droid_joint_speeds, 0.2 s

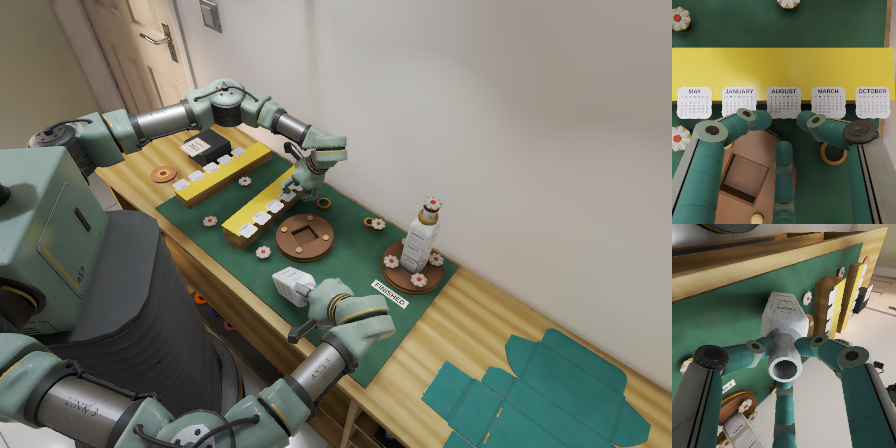R joints 89 34 -89 73 -75 95 93, 536 -96 195, -28 66 -70, 8 74 67, 23, tips 0 -19 146, 16 10 146, -17 11 146. L joints 94 27 -107 65 -136 137 60, 537 304 125, -36 35 -86, 29 92 25, 30, tips 0 23 147, 20 -11 146, -20 -11 146. Torso joints 325. Base. Camera 492 -510 898, 14 65 -75, 99 -16 4

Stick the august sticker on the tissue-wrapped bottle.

[0.00, 0.00, 0.00, 0.00, 0.00, 0.00, 0.00, 0.94, 0.000, 0.000, 0.000, 0.000, 0.000, 0.000, 0.000, 0.000, 0.000, 0.00, 0.00, 0.00, 0.00, 0.00, 0.00, 0.00, 0.79, 0.000, 0.000, 0.000, 0.000, 0.000, 0.000, 0.000, 0.000, 0.000, 0.000, 0.000, 0.000, 0.00]
